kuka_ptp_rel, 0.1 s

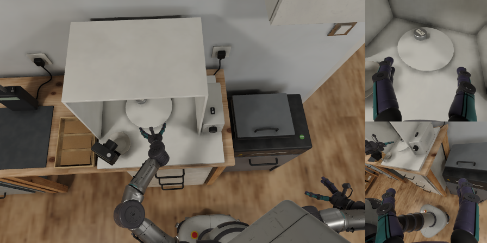R joints 159 -12 -82 121 65 -110 -18, 224 -278 1144, 62 56 -54, 44 -82 -35, 83, tips 0 -50 96, 8 49 97, -8 49 97. L joints 128 48 47 93 59 45 -16, 505 282 1029, 82 17 -54, 20 -98 0, 83, tips 0 50 96, 8 -49 97, -8 -49 97. Torso joints 286. Camera 132 186 2072, 35 -2 -93, -5 -100 1

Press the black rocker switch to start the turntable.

R: PTP_REL {A1 1.23, A2 -0.84, A3 6.57, A4 1.11, A5 2.61, A6 2.33, A7 1.86}
L: PTP_REL {A1 0.00, A2 -0.04, A3 0.01, A4 -0.04, A5 0.05, A6 0.00, A7 -0.03}
